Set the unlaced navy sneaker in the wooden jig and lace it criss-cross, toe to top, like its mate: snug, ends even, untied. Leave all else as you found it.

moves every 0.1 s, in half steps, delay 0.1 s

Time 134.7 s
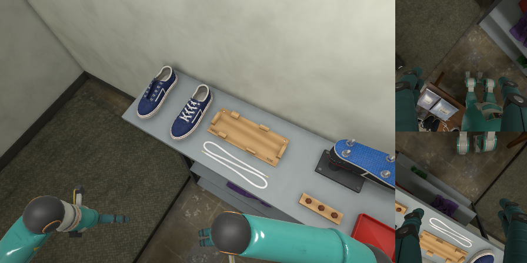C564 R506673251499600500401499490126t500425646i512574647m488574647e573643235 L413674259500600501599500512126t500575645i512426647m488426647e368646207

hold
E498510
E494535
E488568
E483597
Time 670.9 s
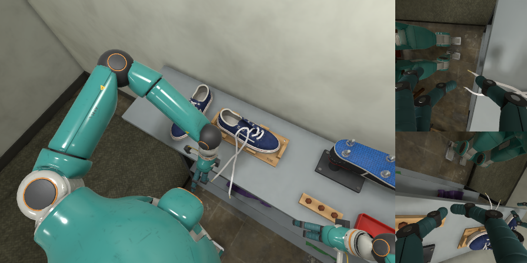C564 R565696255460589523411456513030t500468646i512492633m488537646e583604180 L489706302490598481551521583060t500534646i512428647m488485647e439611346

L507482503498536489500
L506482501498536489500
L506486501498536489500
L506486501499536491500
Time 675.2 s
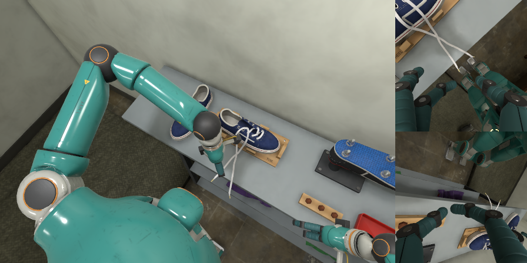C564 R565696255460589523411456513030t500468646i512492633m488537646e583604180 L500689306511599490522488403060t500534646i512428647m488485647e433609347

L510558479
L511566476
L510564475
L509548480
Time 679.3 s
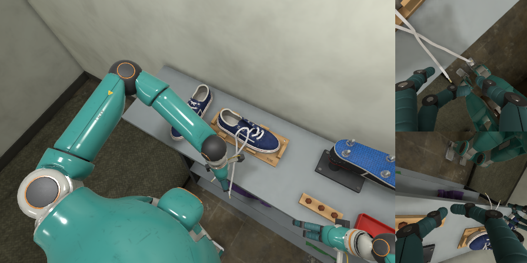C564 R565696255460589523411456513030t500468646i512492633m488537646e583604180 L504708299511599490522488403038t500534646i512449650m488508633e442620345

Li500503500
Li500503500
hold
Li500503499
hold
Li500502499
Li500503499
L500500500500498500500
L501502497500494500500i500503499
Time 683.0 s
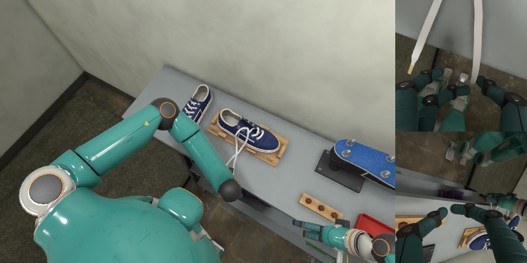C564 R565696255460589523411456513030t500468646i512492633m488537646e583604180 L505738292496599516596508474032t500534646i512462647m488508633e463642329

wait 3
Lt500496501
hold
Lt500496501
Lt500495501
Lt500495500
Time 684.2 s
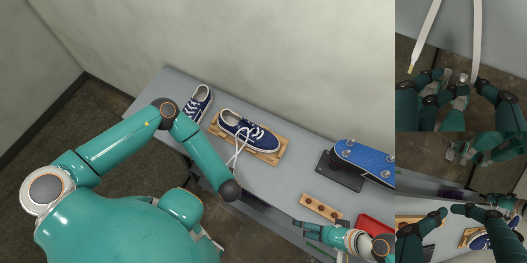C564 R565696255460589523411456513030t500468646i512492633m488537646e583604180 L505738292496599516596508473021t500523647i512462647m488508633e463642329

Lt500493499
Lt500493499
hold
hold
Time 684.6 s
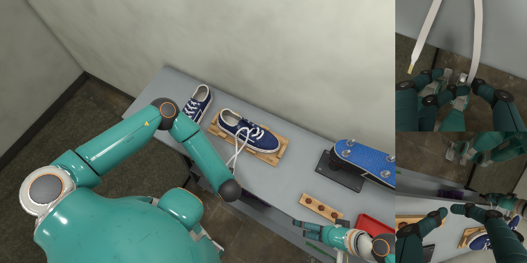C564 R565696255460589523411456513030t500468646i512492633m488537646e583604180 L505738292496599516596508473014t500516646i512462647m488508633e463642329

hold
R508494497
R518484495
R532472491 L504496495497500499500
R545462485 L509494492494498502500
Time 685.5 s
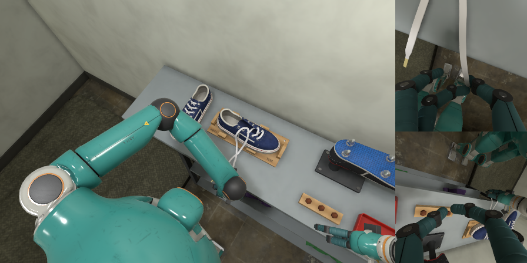C564 R580683251460589523411456513030t500468646i512492633m488537646e579602173 L509735288493600506596509474013t500515646i512462647m488507633e464642328

R536470489 L540472465473498498500
R522480493 L542470466472498494500
R512490497 L544472465475496490500
L544476465477492491500
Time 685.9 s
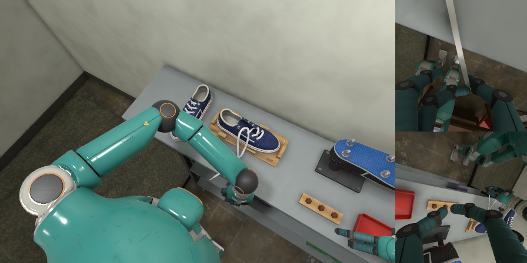C564 R587677248460589523411456513030t500468646i512492633m488537646e579601172 L518728280495599487597501475013t500515646i512462647m488507633e463644328

L544480465480486491500
L542482466483484492500
L539484468484484494500
L535488473488484496500
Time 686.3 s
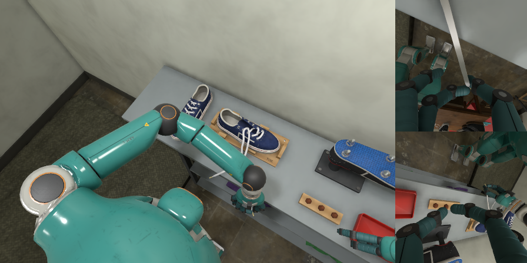C564 R587677248460589523411456513030t500468646i512492633m488537646e579601173 L527724273503596473599492485013t500515646i512462647m488507633e465647325

L525492479491488496500
L516494488495494496500
L508496495
hold
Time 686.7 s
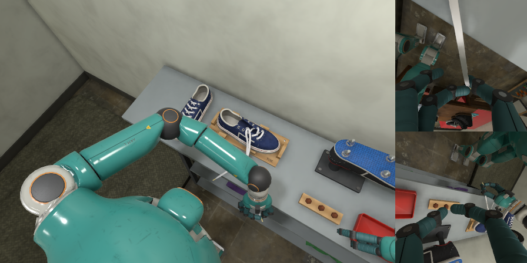C564 R587677248460589523411456513030t500468646i512492633m488537646e579601173 L532722269508594468599489492013t500515646i512462647m488507633e466648324

hold
hold
hold
hold
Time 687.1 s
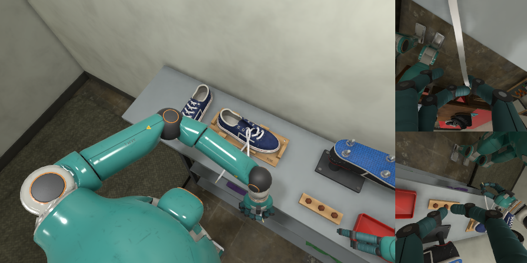C564 R587677248460589523411456513030t500468646i512492633m488537646e579601173 L532722269508594468599489492013t500515646i512462647m488507633e466648324

hold
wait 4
L501494497
L504486495
L508474495
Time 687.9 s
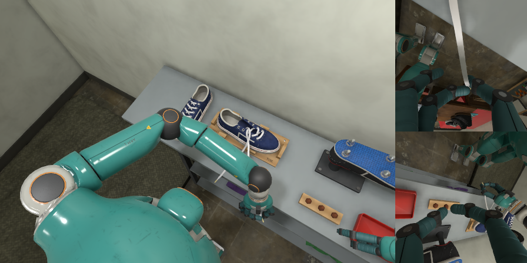C564 R587677248460589523411456513030t500468646i512492633m488537646e579601173 L533721268508594468599489492013t500515646i512462647m488507633e466647324

L512462497
L514444503502504499500
L518430510502506496500
L520418516504508495500
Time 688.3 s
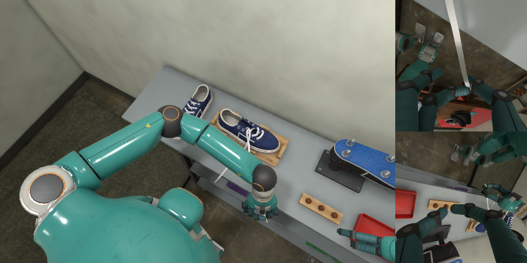C564 R587677248460589523411456513030t500468646i512492633m488537646e579601173 L535711269508595468599488490013t500515646i512462647m488507633e468640324

L521412522506510494500
L521408525506510494500
L521410525505510492500
L521410525505510492500
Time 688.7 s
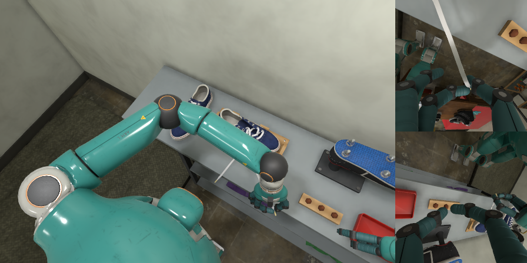C564 R587677248460589523411456513030t500468646i512492633m488537646e579601173 L540692273510595471597484483013t500515646i512462647m488507633e469628326

L519410526506512494500
L514412534507512493500
L509416540511510491500
L499422550512510490500
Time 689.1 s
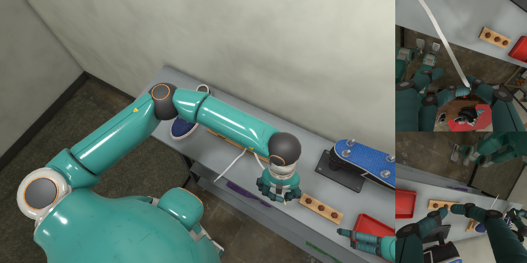C564 R587677248460589523411456513030t500468646i512492633m488537646e579601173 L544673280514596475594480474013t500515646i512462647m488507633e468617327

L491426556514512489500
L485428562514512489500
L484430565516510488500
L483432566516512488500
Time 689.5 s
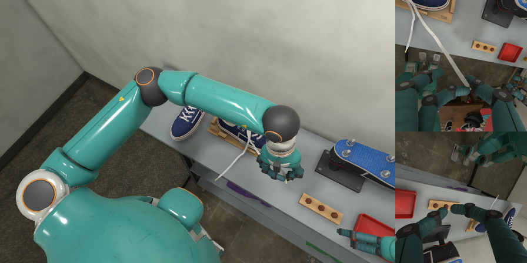C564 R587677248460589523411456513030t500468646i512492633m488537646e579601173 L541657293521597484590475464013t500515646i512462647m488507633e461607332

L480436565517514489500
L474442567521516492500
L466452569523518495500
L460458571524522497500
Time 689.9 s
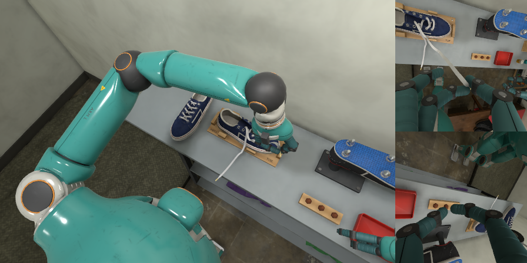C564 R587677248460589523411456513030t500468646i512492633m488537646e579601173 L536643307527596495583474451013t500515646i512462647m488507633e451600337

L454464570524524501500
L450466570527524502500
L451466569527524502500
L455470564524524501500
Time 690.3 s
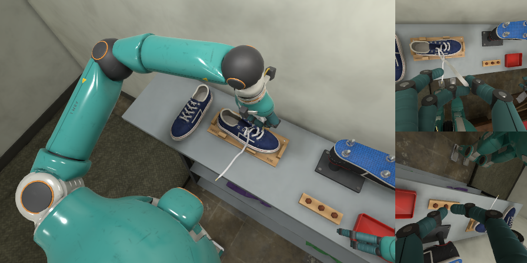C564 R587677248460589523411456513030t500468646i512492633m488537646e579601173 L526635323528596509573485433013t500515646i512462647m488507633e440595341

L460474556522520500500
L470482543515514502500
L482488528511510502500e478486502
L492494514
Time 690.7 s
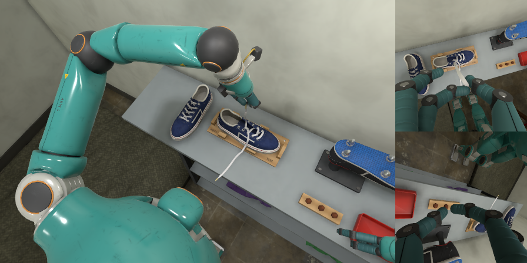C564 R587677248460589523411456513030t500468646i512492633m488537646e579601173 L518630334528594518563496423013t500515646i512462647m488507633e432593343

hold
hold
hold
hold
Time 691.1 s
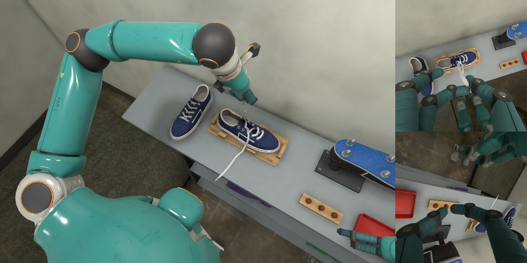C564 R587677248460589523411456513030t500468646i512492633m488537646e579601173 L518630335528594520562498422013t500515646i512462647m488507633e432592343

hold
hold
hold
hold
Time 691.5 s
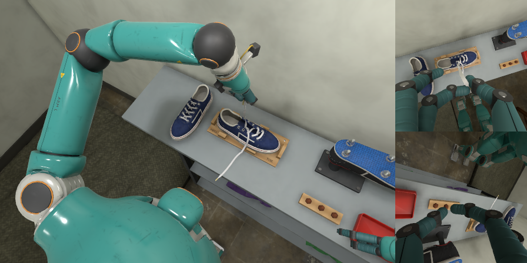C564 R587677248460589523411456513030t500468646i512492633m488537646e579601173 L518630335528594520562498422013t500515646i512462647m488507633e432592343

hold
L492504505500502500500
L480508513501504502500
L463514524500506504500
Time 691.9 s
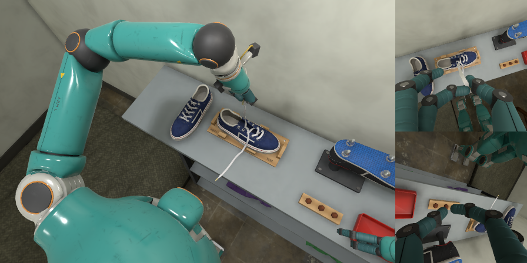C564 R587677248460589523411456513030t500468646i512492633m488537646e579601173 L517630336528594520562498421013t500515646i512462647m488507633e430593344

L449520535502508506500
L437526543502510506500
L430530547501510509500
L427532549501512509500
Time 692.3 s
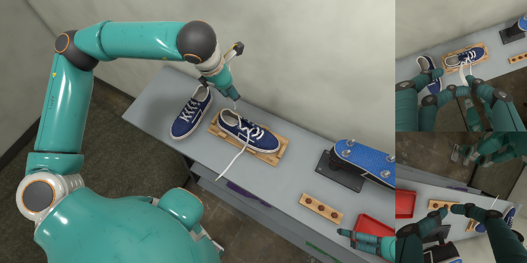C564 R587677248460589523411456513030t500468646i512492633m488537646e579601173 L505635343526595519557501418013t500515646i512462647m488507633e417597348

R498500501 L427532549501512509500
R494500509498502501500 L427532546502512511500
R486498519496508505500 L431534544502512511500
R473494532494514509500 L438542540499514510500
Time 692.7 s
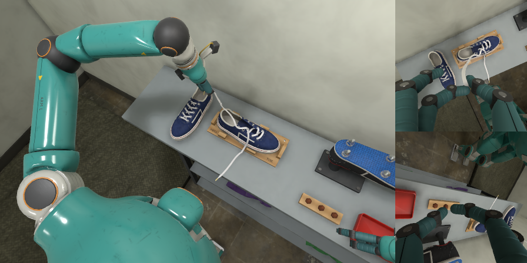C564 R586677250459588523412455515030t500468646i512492633m488537646e579601174 L489642354520596518549506413013t500515646i512462647m488507633e403601349

R461492544493520512500 L443550534498516508500
R453490553490524514500 L449558528495518508500e453520497
R448488559489526516500 L455562522493520507500
R447488562489526516500 L458564520493522507500
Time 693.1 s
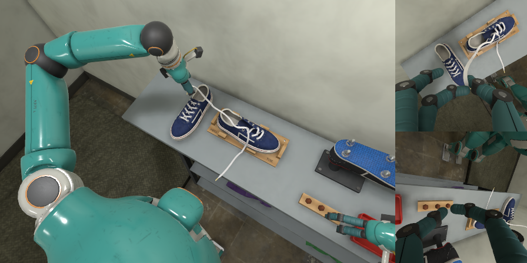C564 R577675260455586524420449531030t500468646i512492633m488537646e582602180 L477654360517598514537507407013t500515646i512462647m488507633e392606349

R447490562491528515500 L458566520493520507500
R445490563489528516500 L459566521493520507500
R444492562489528516500 L458566520493522507500
R444496562489526516500e511496547 L458566520492522505500
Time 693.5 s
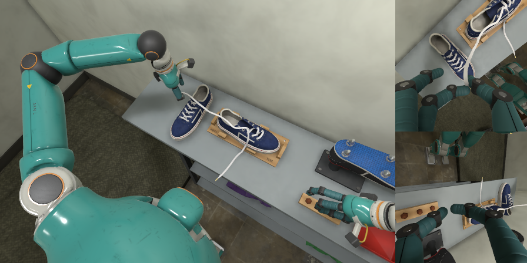C564 R565673273450582527435444551030t500468646i512492633m488537646e585602189 L467668364513599506521503402013t500515646i512462647m488507633e386613348

R446500560487526517500 L458564520492520505500
R447502562486526519500 L461560518492518505500
R445504563486526519500 L469552515493516504500
R445506563487526517500 L477538512497512502500
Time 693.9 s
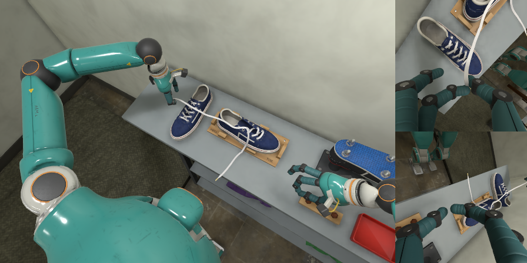C564 R553673287445578529454442567030t500468646i512492633m488537646e587603202 L459681368509600498507497400013t500515646i512462647m488507633e382618347

R446506560487526517500 L485524507498508501500
R446506560486524519500e500502567 L492510503
R446506560486524519500e496500569
R445506563486524519500e496510564
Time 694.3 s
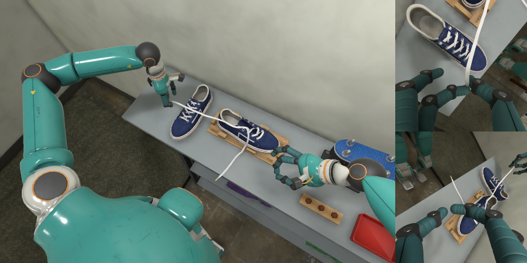C564 R543674299441574531472445579030t500468646i512492633m488537646e588604212 L456686369508600496501496400013t500515646i512462647m488507633e382619347

R444506562486524519500e497524562 L500500500
R444506562483522518500e495532560
R446506560483522518500e492534562
R445504563484522520500e488532560
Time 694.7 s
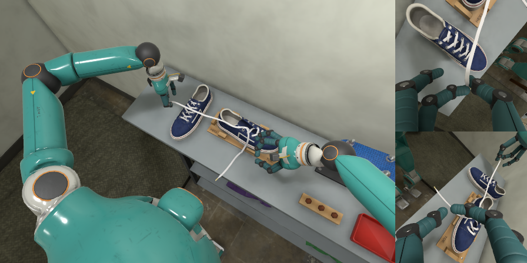C564 R529675314436569533497454589030t500468646i512492633m488537646e586610230 L456686369508600496502496400013t500515646i512462647m488507633e381619347

R444508562484524520500e487538558
R444506562484522520500e483538556
R446510560482522521500e477532557
R445512559482522521500e474536557
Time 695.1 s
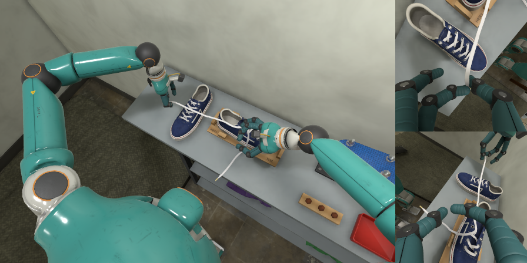C564 R517676328432563536518467593030t500468646i512492633m488537646e582617243 L456686369508600496502496400013t500515646i512462647m488507633e381619347

R443522555482522521500e473544555 L500502500498500501500
R443528553481520522500e470552553
R444528554481520522500e466552550
R443530553480520520500e462556548
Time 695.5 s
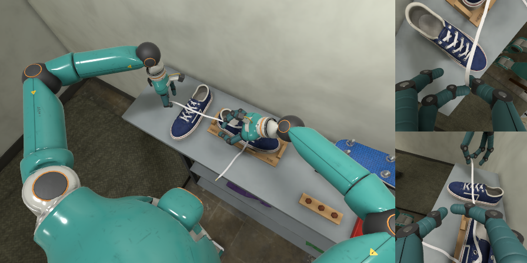C564 R505681340427558538536485592030t500468646i512492633m488537646e575627255 L456686369507600495502495400013t500515646i512462647m488507633e382619347

R444534550478520521500
R447528548482518521500
R455524541485516517500
R466518529489512512500e472532523
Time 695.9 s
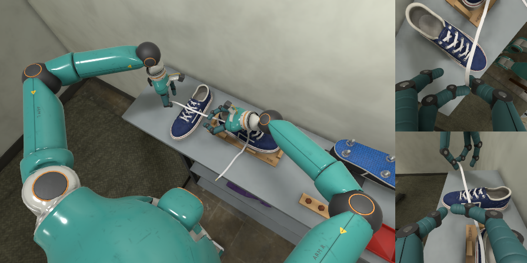C564 R494688351424552540549505587030t500468646i512492633m488537646e566638264 L456686369507600495502495400013t500515646i512462647m488507633e382619347

R479514518493510507500e481528512
R491508508496506505500e490516504 L500500500
R498498504e497502502
hold
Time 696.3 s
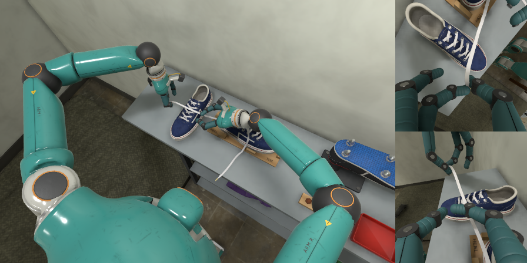C564 R490690355424550541554512584030t500468646i512492633m488537646e564641265 L456686369508600496502495400013t500515646i512462647m488507633e382619347

hold
hold
hold
hold
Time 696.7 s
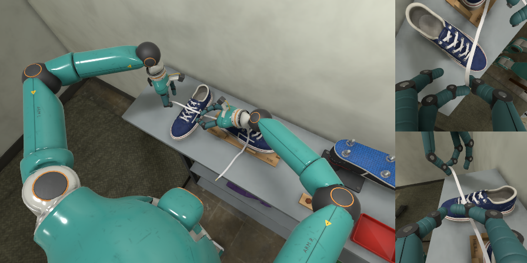C564 R490690354424550541553512584030t500468646i512492633m488537646e564641265 L456686369508600495502495400013t500515646i512462647m488507633e382619347

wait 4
L498500501
L496498500
L492498503
L490498504
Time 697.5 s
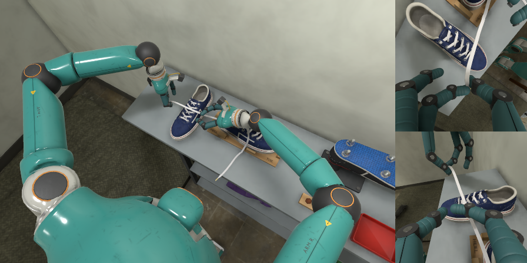C564 R490690354424550542553512584030t500468646i512492633m488537646e564641265 L455686369508600495502495400013t500515646i512462647m488507633e381619347

L490498504
L494498502
hold
hold
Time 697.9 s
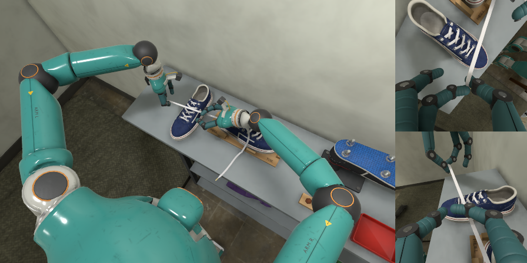C564 R490690354424550542553512584030t500468646i512492633m488537646e564641265 L454685370507600495502495400013t500515646i512462647m488507633e380619347

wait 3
R502494503
R500490507
R492490514499500498500
R483494522497502495500
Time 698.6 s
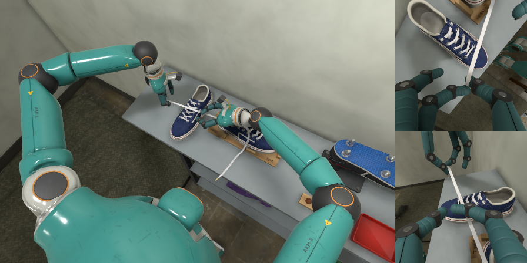C564 R489688356424550541554512584030t500468646i512492633m488537646e563640266 L454685370507600495502495400013t500515646i512462647m488507633e380619347

R479506527497502495500
R481518526498502497500
R488524522
R496522519
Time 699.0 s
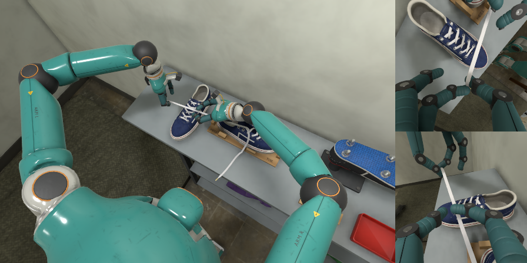C564 R486691361426553541555512583030t500468646i512492633m488537646e557641271 L454685370507600495502495400013t500515646i512462647m488507633e380619347

R499518513
R500512507
R499506503
hold
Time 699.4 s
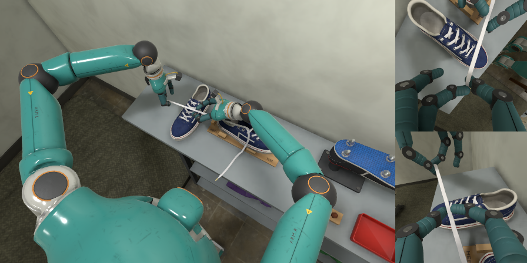C564 R485694363426553541555512583030t500468646i512492633m488537646e554643272 L454685370507600495502495400013t500515646i512462647m488507633e380619347

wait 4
Rt500504501
hold
Rt500504501
Rt500506500
Rt500506500
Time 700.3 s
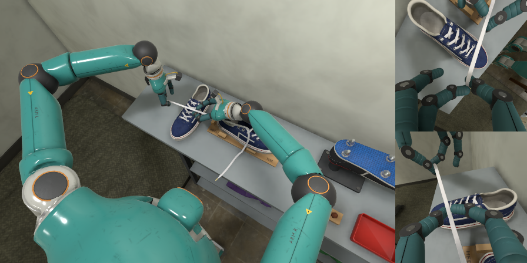C564 R485694363426553541555512583026t500472647i512492633m488537646e554643272 L454685370507600495502495400013t500515646i512462647m488507633e380619347

Rt500506499
Rt500506499
Rt500506499
Rt500506499
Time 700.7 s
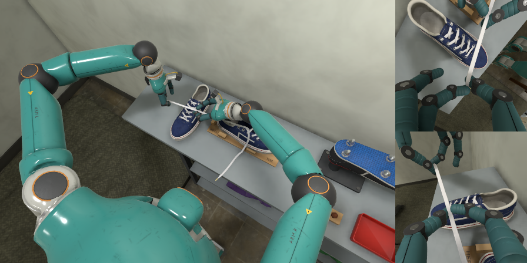C564 R485694363426553541555512583019t500479646i512492633m488537646e554643272 L454685370507600495502495400013t500515646i512462647m488507633e380619347

hold
Rt500503500
hold
Lt500503499i500493500m500496503
Lm500495504
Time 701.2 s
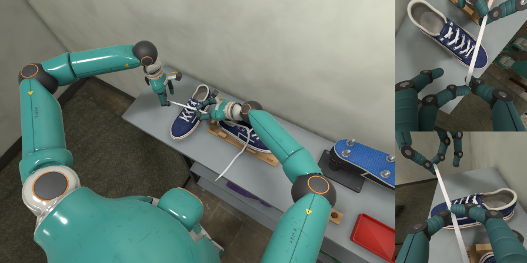C564 R485694363426553541555512583014t500483646i512492634m488537646e554643272 L454685370507600495502495400013t500515646i512462647m488507633e380619347

Lt500503499i500493500
Lt500505500i500493500m500494504
Lt500505500i500493500m500494503
Lt500506500i500494500m500494503
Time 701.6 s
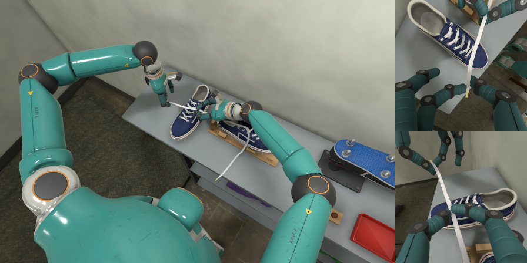C564 R485694363426553541555512583014t500484646i512492634m488537646e554643272 L454685370507600495502495400025t500520645i512454647m488501638e380619347

Lt500505500i500495500m500495503
Li500496500m500496502
Lm500497502
Li500497500m500497502
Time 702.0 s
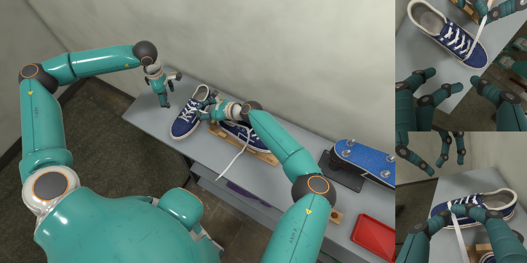C564 R485694363426553541555512583014t500484646i512492634m488537646e554643272 L454685370507600495502495400036t500525645i512448647m488496641e380619347

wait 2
Li500498500m500498501
Lm500499501
hold
R502496499499500498500 L498498501i500498500m500499501
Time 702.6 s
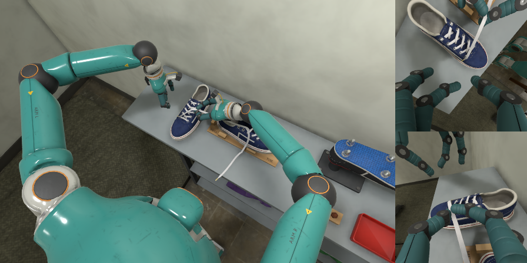C564 R485694363426553541555512583014t500484646i512492634m488537646e554643272 L454685370507600495502495400040t500526645i512444647m488493643e380619347

R506488498498500497500 L497496502m500499501
R513476494498500494500 L495492503m500499501
R520462490499500491500 L493490504m500499501
R527446487500498488500 L492486505i500499500m500499501
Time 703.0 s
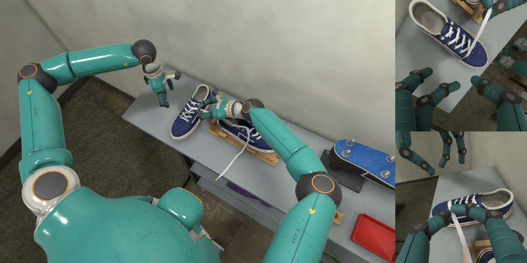C564 R488689362428556541556511582014t500484646i512492634m488537646e557637272 L453684371508600495502495400041t500526645i512443647m488491644e379618346

R534434483499498484500e529418489 L492484505m500499501
R542426480498498482500e526408486 L492486505m500499501
R552424481499496479500e523412481 L492486505i500499500m500499501
R563432484499496479500e519426478 L495488503m500499501
